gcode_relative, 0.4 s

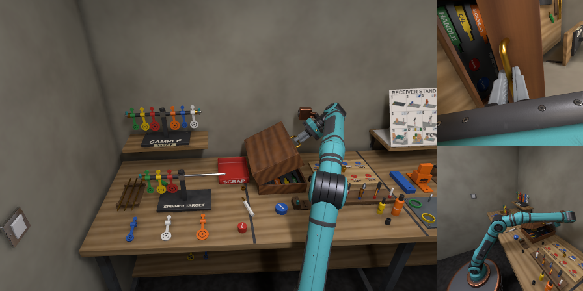R 647 -507 208, 36 67 -65, 31 57 76, 10. Base. Camera -215 453 939, 74 -42 -52, -51 -86 -4

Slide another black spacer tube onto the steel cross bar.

G91 G1 X-12.8 Y-22.7 Z-58.7 A4.8 B-2.7 C0.1 S0.0
